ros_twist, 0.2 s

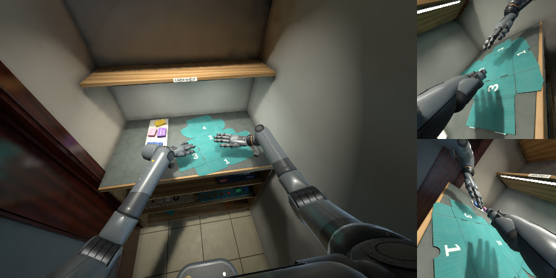R 661 -199 896, 19 36 -91, 44 80 41, 28, tips 58 103 74, 33 143 96, 6 152 102, -22 144 97. L 625 72 889, 8 -11 -99, -75 65 -13, 27, tips 57 -103 74, 33 -143 96, 6 -150 105, -22 -144 97. Base. Camera 133 -11 1524, 71 -9 -70, -13 -99 0

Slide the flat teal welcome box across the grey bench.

right_twist: {linear: {x: 0.087, y: -0.031, z: -0.130}, angular: {x: -0.15, y: 0.00, z: -0.11}}
right_gripper: {position: 0.028}
right_thumb: {thumb_x: 0.000, thumb_y: 0.000, thumb_z: 0.000}
right_index: {index_x: 0.000, index_y: 0.000, index_z: 0.000}
right_middle: {middle_x: 0.000, middle_y: 0.000, middle_z: 0.000}
right_ring: {ring_x: 0.000, ring_y: 0.000, ring_z: 0.000}
left_twist: {linear: {x: 0.008, y: 0.001, z: -0.135}, angular: {x: 0.00, y: 0.00, z: 0.00}}
left_gripper: {position: 0.027}
left_thumb: {thumb_x: 0.000, thumb_y: 0.000, thumb_z: 0.000}
left_index: {index_x: 0.000, index_y: 0.000, index_z: 0.000}
left_middle: {middle_x: 0.000, middle_y: 0.000, middle_z: 0.000}
left_ring: {ring_x: 0.000, ring_y: 0.000, ring_z: 0.000}
cmd_vel: {linear: {x: 0.000, y: 0.000}, angular: {z: 0.00}}
